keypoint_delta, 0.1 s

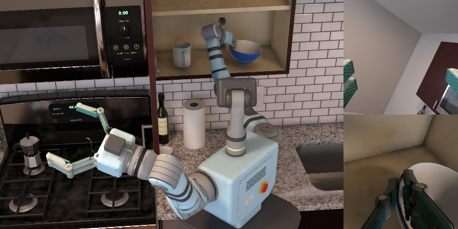R 242 863 2067, 47 51 72, 87 -16 -46, 8. L -245 548 866, -92 -30 25, 37 -43 82, 120. Camera 1435, -2 51 86, 100 3 0

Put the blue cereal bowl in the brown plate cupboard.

R531509527503497500490499508 L500500499499500499500501499
